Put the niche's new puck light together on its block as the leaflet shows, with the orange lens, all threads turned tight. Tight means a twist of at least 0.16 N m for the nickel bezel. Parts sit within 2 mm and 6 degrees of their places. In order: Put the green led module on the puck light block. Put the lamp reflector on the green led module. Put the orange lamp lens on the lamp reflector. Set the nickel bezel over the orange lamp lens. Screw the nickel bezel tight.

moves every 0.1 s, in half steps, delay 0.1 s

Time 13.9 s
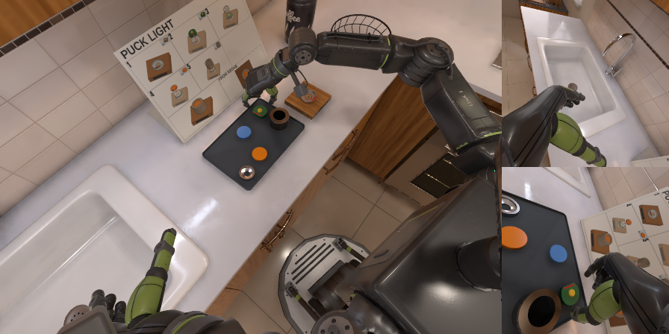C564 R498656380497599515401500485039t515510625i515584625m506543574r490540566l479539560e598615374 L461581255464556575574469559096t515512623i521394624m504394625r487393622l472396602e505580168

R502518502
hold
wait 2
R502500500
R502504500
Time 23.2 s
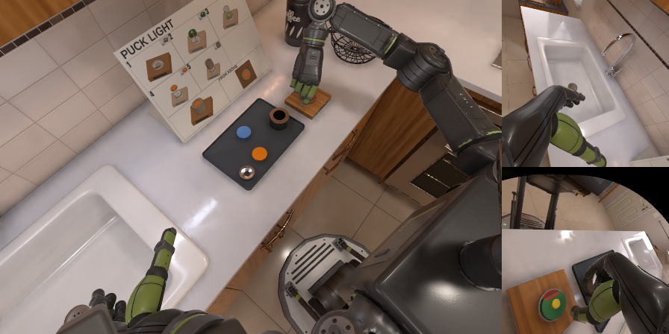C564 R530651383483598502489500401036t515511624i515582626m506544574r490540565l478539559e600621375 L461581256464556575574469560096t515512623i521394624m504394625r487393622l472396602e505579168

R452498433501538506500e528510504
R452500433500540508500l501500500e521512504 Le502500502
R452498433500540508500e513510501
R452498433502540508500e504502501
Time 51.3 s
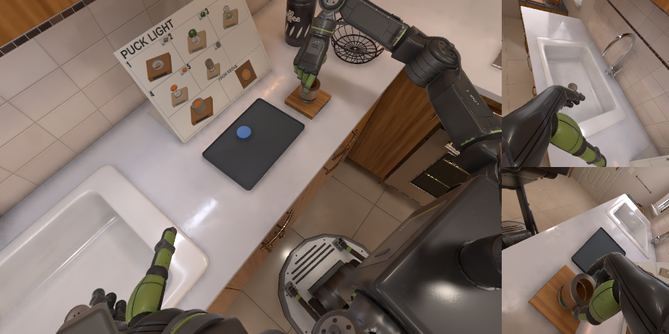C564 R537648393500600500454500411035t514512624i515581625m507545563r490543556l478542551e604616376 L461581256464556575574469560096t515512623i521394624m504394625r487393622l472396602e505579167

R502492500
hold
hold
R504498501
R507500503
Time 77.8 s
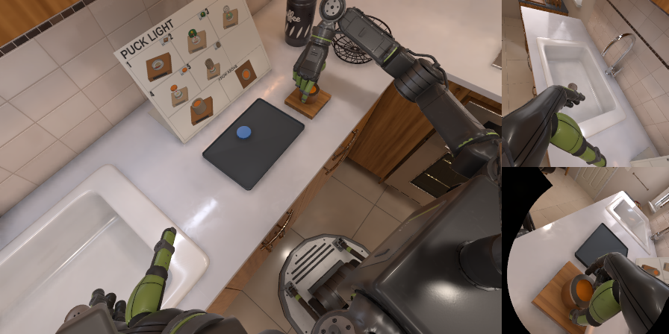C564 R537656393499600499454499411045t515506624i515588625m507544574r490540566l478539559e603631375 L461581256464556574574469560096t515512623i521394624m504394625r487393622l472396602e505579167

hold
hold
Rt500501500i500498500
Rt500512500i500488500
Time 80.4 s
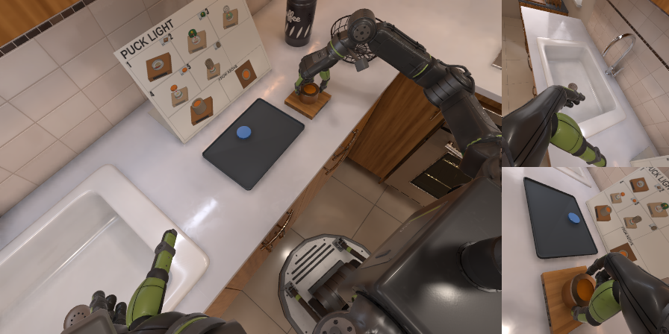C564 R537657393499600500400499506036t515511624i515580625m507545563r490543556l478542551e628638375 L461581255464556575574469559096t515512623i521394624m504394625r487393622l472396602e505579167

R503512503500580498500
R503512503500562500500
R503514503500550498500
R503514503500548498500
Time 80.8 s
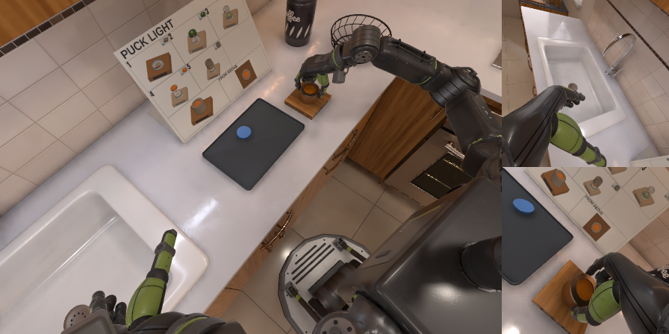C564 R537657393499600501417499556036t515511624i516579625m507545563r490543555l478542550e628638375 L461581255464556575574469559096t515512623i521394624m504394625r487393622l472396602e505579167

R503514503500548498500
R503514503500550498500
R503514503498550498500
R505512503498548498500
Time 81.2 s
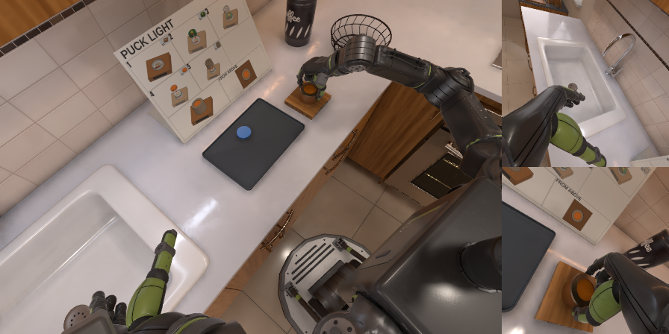C564 R537657393499600501437499578036t513511624i516579625m507545563r490543555l478542550e624638375 L461581255464556575574469559096t515512623i521394624m504394625r487393622l472396602e505579167

R505514505500538498500
R505514505500528498500t508526496
R505514505499522496500
R501500504500500500500
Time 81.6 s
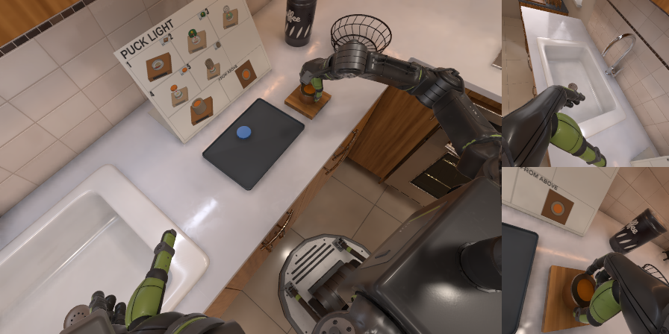C564 R537657393499600501460499592036t511511624i517579625m507545563r490543555l478542550e619639375 L461581255464556575574469559096t515512623i521394624m504394625r487393622l472396602e505579167

Rt510526496i500476495
hold
R502502500
Rt504527496
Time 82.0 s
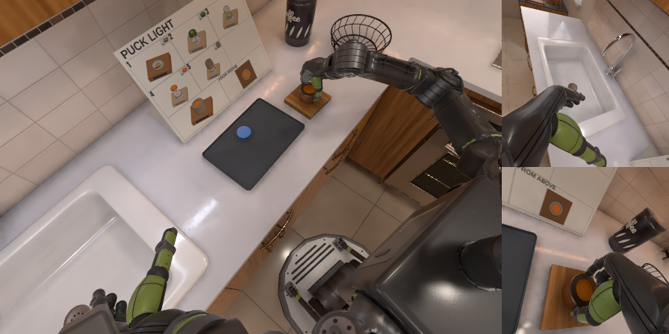C564 R537657394499600501459499591036t516511624i515579625m507545563r490543555l478542550e619638375 L461581256464556575574469559096t515512623i521394624m504394625r487393622l472396602e505579168

Rt503526496i502477496
Rt501512499i501489499
R500500500t500499500i501500500
R500498500t500497500i500502500
R500496500t501496500i500504500
R502494500t501490500i500512500m500499503r500498502l500498502
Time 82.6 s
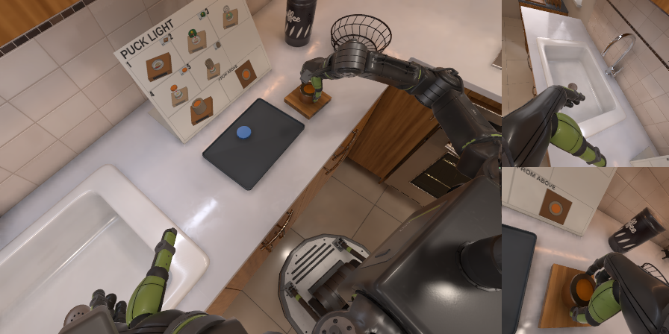C564 R537657394499600501460499591039t516509624i515581625m507545563r490543555l478542550e619638375 L461581255464556575574469559096t515512623i521394624m504394625r487393622l472396602e505579167

R502492500t500490500i500513500m500499506r500499504l500499503
R502482502t499494500i500509500r500498507l501498506
R500468500i500502500m500500506r500499506l501498504
R503452497500500498500t499501500m500500506r500499503l501497504
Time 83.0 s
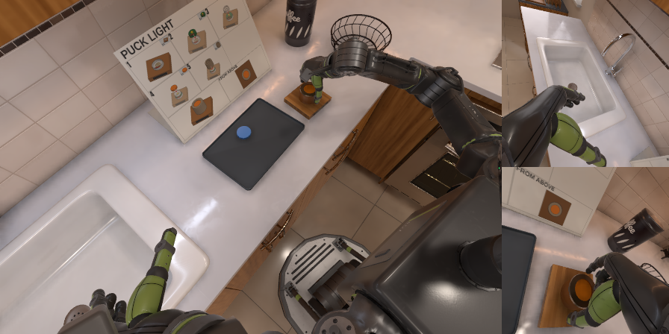C564 R537654394499600501460499592055t516499624i515594625m507544568r490541561l478540555e618637376 L461581255464556575574469559096t515512623i521394624m504394625r487393622l472396602e505579167

R511440494503500493500r500500502l501499503e487456507
R526436486505500487500r500500502e500440508
R540442477507500478500e506428507
R547454473509500476500r500500502l500500501e513434505
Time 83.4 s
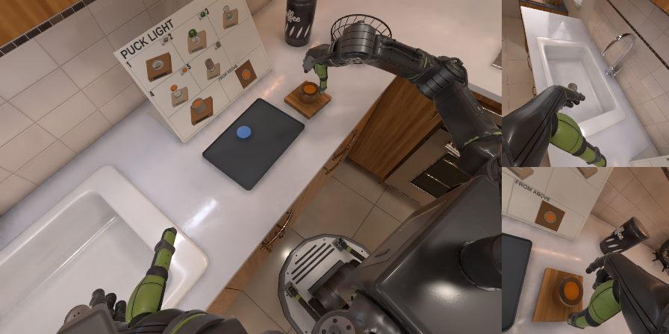C564 R540643392504600503460499592053t515500624i515593625m507544574r490541564l479538558e617629377 L461581256464556575574469560096t515512623i521394624m504394625r487393622l472396602e505579167

R545468474507500478500l500500501e518442500
R540478477506500482500r500499501e516454499
R533484482503500487500e514464497
R520488489502500491500e510474498
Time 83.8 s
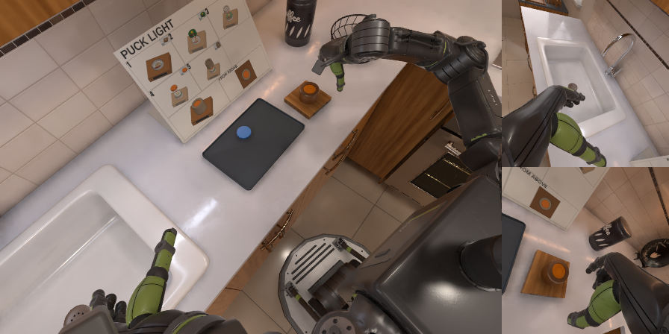C564 R550636387520598509460499592053t515500624i515593625m507544574r490541566l479539559e620617377 L461581255464556575574469559096t515512623i521394624m504394625r487393622l472396602e505579167

Re506486499
hold
hold
hold
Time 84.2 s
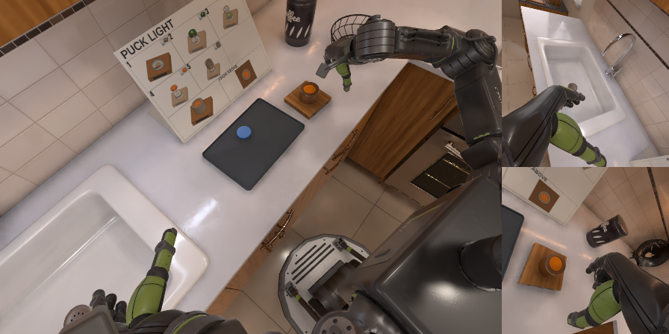C564 R553635386524597511460500592053t515500624i515593625m507544574r490540566l479539559e621613377 L461581255464556575574469559096t515512623i521394624m504394625r487393622l472396602e505579167

hold
hold
hold
R500500500
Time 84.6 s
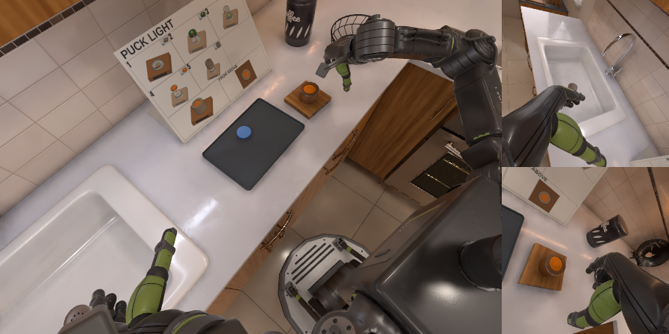C564 R553635386524597510460500592053t515500624i515593625m507544574r490540566l479539559e621613377 L461581255464556575574469559096t515512623i521394624m504394625r487393622l472396602e505579167

hold
hold
hold
hold
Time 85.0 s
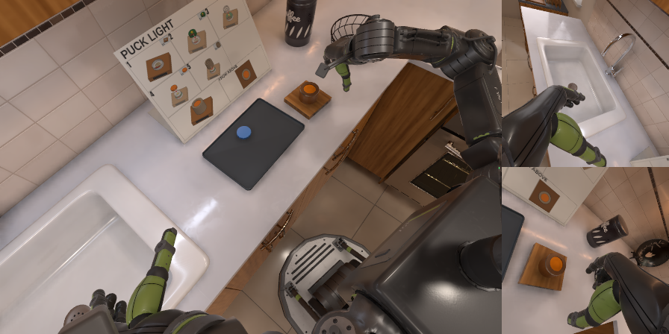C564 R552635386524597510460500592053t515500624i515593625m507544574r490540566l479539559e621613377 L461581255464556575574469560096t515512623i521394624m504394625r487393622l472396602e505579167

done
